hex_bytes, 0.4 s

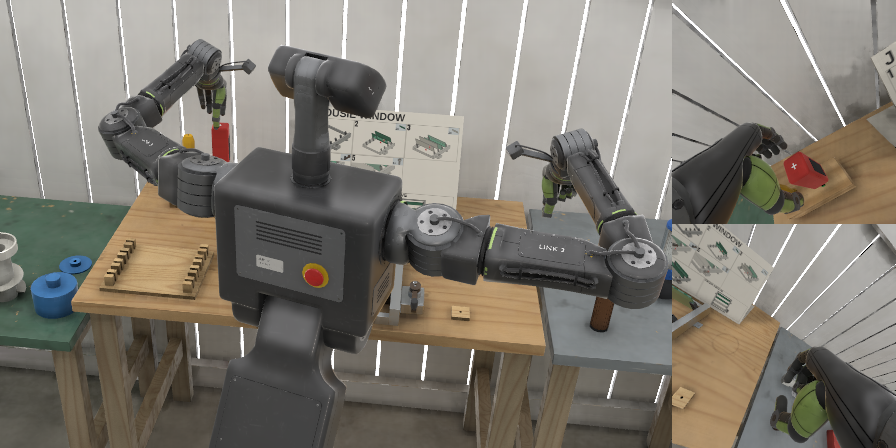R 456 859 1476, -1 100 2, 22 -2 98, 10, tips 18 29 106, 18 65 108, 6 43 74, -10 40 66, -21 39 60. L -269 883 1944, -1 100 -1, 1 -1 -100, 65, tips 15 -6 125, 21 -87 125, 4 -87 125, -12 -88 122, -27 -86 110. Base. Camera 1134, 2 52 85, 100 -3 0

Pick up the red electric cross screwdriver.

67681A6D980D7FB9D6E7980080080080080080080080080080080080080080080080080080080080080052D800800800800800800800800800800800800800800800800800800
